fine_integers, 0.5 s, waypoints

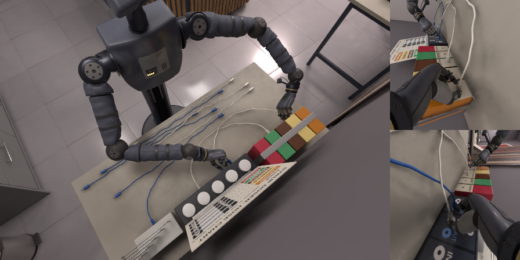R 591 71 921, 73 11 -68, -15 99 1, 8, tips 18 32 124, 16 64 126, 6 45 63, -10 43 56, -22 42 51. L 547 520 920, 71 4 -71, -5 100 0, 7, tips 17 -33 124, 16 -65 126, 7 -45 63, -10 -43 57, -22 -41 51. Base. Camera 718 -151 1937, -34 18 -92, 52 85 -2
59087,7077,92128,-1692,23073,830,756,1798,3199,12401,1625,6389,12552,648,4520,6345,-994,4330,5616,-2230,4199,5088,54716,52019,92026,-570,23549,253,677,1668,-3323,12366,1644,-6516,12587,657,-4484,6330,-972,-4253,5706,-2190,-4139,5133,0,0,0

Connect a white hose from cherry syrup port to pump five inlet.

54883,4176,97155,-818,22735,470,1265,1560,2729,12401,1520,6583,12554,656,4387,7132,-981,4094,6397,-2098,3840,5883,50262,51341,97137,-5102,22874,2687,1268,1505,-2725,12474,1598,-6715,12589,663,-4332,7376,-965,-3991,6510,-2133,-3937,5892,-15,0,2
